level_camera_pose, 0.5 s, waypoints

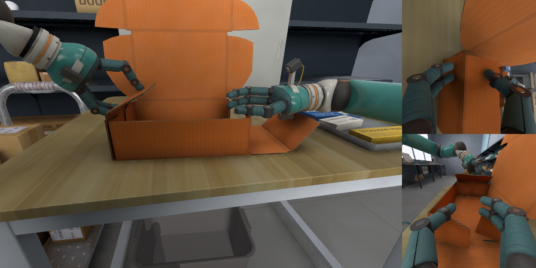R 78 88 393, -99 6 -11, -12 -12 99, 42, tips 0 -32 145, 12 28 146, -12 26 146. L -170 80 425, 55 59 59, 70 -71 6, 56, tips 0 37 145, 12 -36 146, -12 -36 146. Base. Head -6 22. Camera 176, 0 37 93, 100 0 0
R520522348401506489488488599042t500500500i500500500m500500500 L457520356555559559570429506056t500500500i500500500m500500500 B500500500 E500500

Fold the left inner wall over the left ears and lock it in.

R520524348401507489489488599047t500498500m500504501 L461527358518572567594467509056t500501500
